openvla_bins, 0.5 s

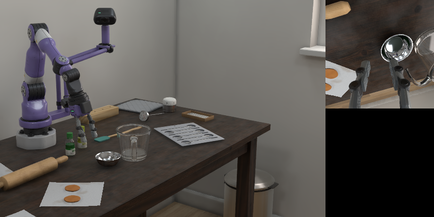R -245 90 1791, 24 94 24, 69 -34 64, 32. Camera 673, 1 -96 -26

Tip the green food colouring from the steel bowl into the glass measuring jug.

139 157 132 138 144 112 101
